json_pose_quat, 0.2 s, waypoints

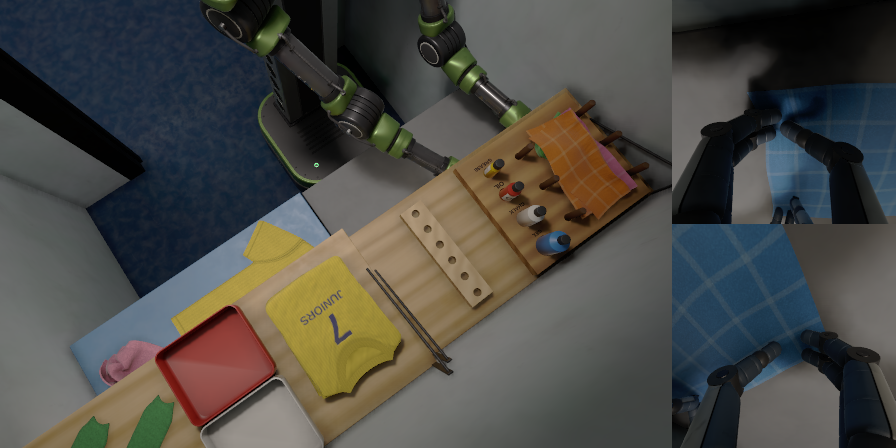R 664 129 -3, 0 0 -100, -52 -85 0, 21, tips 0 -12 146, 12 26 146, -12 26 146. L 669 284 -7, -2 0 -100, 98 -20 -2, 1, tips 0 5 138, 12 -11 142, -12 -15 143. Base. Camera 700 -405 1376, -16 10 -98, 57 82 0
{"right": {"position": [0.664, 0.129, -0.003], "rotation": [0.001, -0.962, 0.273, -0.002], "gripper": 0.021, "thumb": [0.000, -0.012, 0.146], "index": [0.012, 0.026, 0.146], "middle": [-0.012, 0.026, 0.146]}, "left": {"position": [0.669, 0.284, -0.007], "rotation": [0.005, -0.776, -0.631, 0.007], "gripper": 0.001, "thumb": [0.000, 0.005, 0.138], "index": [0.012, -0.011, 0.142], "middle": [-0.012, -0.015, 0.143]}, "base": [0.000, 0.000, 0.000]}

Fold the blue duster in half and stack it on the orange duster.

{"right": {"position": [0.664, 0.129, -0.004], "rotation": [-0.001, -0.962, 0.273, -0.002], "gripper": 0.002, "thumb": [0.000, 0.001, 0.140], "index": [0.012, 0.015, 0.144], "middle": [-0.012, 0.016, 0.144]}, "left": {"rotation": [0.005, -0.776, -0.631, 0.008], "gripper": 0.018, "thumb": [0.000, 0.013, 0.146], "index": [0.012, -0.015, 0.147], "middle": [-0.012, -0.027, 0.146]}}
